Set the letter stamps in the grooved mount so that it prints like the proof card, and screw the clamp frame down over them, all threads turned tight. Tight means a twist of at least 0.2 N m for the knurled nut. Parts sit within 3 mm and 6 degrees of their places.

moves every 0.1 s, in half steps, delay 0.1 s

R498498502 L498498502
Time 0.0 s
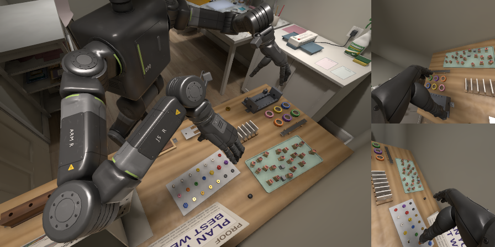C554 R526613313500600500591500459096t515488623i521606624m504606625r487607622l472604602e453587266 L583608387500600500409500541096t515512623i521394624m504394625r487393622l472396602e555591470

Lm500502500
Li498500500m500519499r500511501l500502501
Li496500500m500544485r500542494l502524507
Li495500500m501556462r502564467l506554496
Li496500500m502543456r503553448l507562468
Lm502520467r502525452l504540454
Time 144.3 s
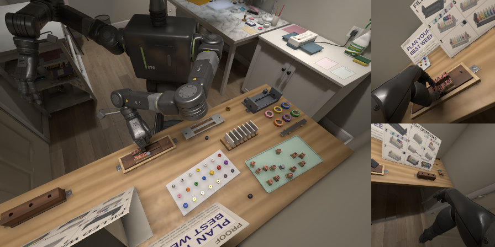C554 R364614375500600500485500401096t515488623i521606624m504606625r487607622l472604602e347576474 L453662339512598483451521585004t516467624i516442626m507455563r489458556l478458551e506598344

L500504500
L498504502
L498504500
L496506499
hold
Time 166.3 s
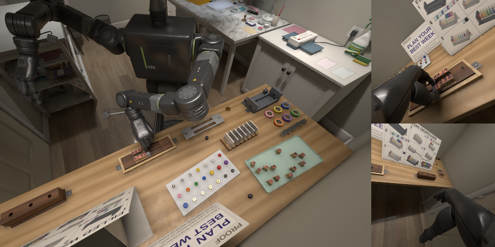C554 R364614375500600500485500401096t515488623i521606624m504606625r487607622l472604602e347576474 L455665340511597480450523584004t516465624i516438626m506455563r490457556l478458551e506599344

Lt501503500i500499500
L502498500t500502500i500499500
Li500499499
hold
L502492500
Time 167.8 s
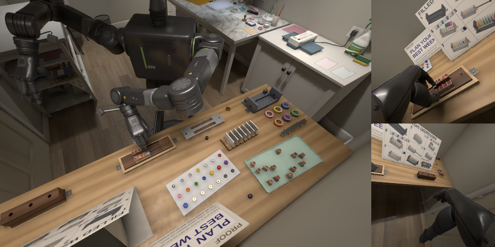C554 R364614375500600500485500401096t515488623i521606624m504606625r487607622l472604602e347576474 L452660339514596476452528583010t515471625i515435626m507456573r490460564l478460558e502593346

L502500500
L502508498
L503518495e502522498
L503522495e502528498
L505518495e504524497
hold
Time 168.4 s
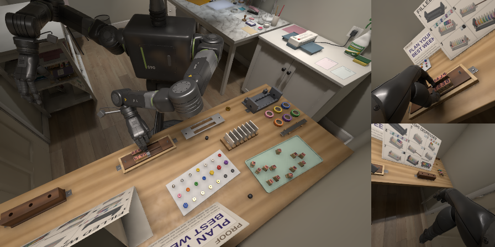C554 R364614375500600500485500401096t515488623i521606624m504606625r487607622l472604602e347576474 L452663339514596476452528583010t515471625i515435626m507456574r490460566l479460559e502596345

hold
L502500500
hold
hold
Lt500494500i501507500
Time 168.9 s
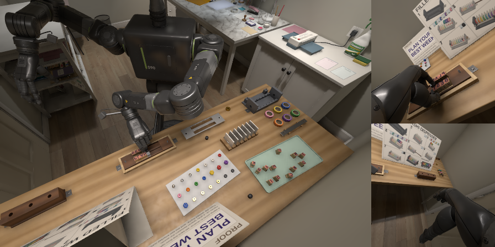C554 R364614375500600500485500401096t515488623i521606624m504606625r487607622l472604602e347576474 L453664338514596476452528583010t515471625i515435626m507456574r490460566l479460559e502598345

hold
Lt500494500i501507500
Lt500498499i500503499
Lt500494498i501508498
Lt501490497i502512496m500500497r500500497l500500498
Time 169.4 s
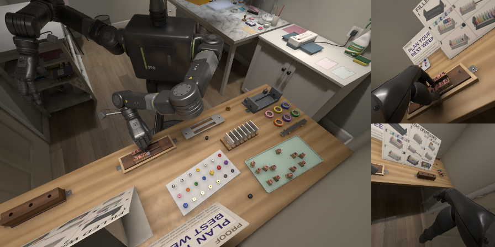C554 R364614375500600500485500401096t515488623i521606624m504606625r487607622l472604602e347576474 L453664338514596476452528583004t515467625i516440626m507456574r490460566l479460559e502598345

Lt501487496i502513495
Lm500500497l501500497
Lt501486496i502513496m500500497r500500497
L500498500504500501500t501487496m500500497l501499498e506508499
L500498500507502505500m500500497r500500497l500500498e515514495
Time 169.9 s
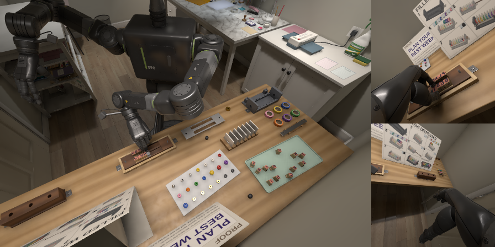C554 R364614375500600500485500401096t515488623i521606624m504606625r487607622l472604602e347576474 L453664338514596476452528583003t515466625i516441626m507456570r490460562l479460556e502598345

L502498500509500506500
L502500500509500506500m500500497r500500497l500500498e517516495
L502500500
L502500500505500503500
Li502514495m500500497r499499498l500499498
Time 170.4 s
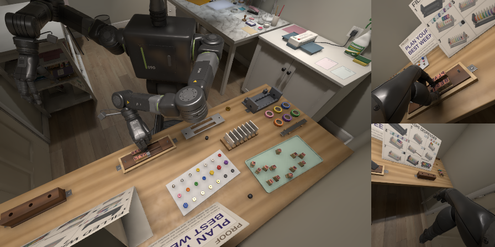C554 R364614375500600500485500401096t515488623i521606624m504606625r487607622l472604602e347576474 L453664338510598482451521585003t515466624i516441626m507456566r491460558l479460553e506601344

Le502508500
hold
Lm500499499r500498499l500499499
hold
Lt501493498i501508498r500499500
Lt500499500i500501500m500501500r500501500l500501500
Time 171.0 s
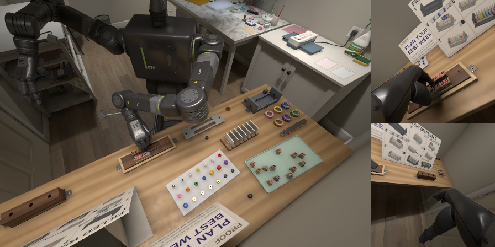C554 R364614375500600500485500401096t515488623i521606624m504606625r487607622l472604602e347576474 L453664338510598483451520585003t515466624i516441626m507455563r490458556l478458551e507602344

Lt500501500i500499500
L500498502t500502500i500499500r500501500
Lt500503500i500499500
Lt500503500i500498500
L502500500t500505500i499495499m500501503r500500503l501501503
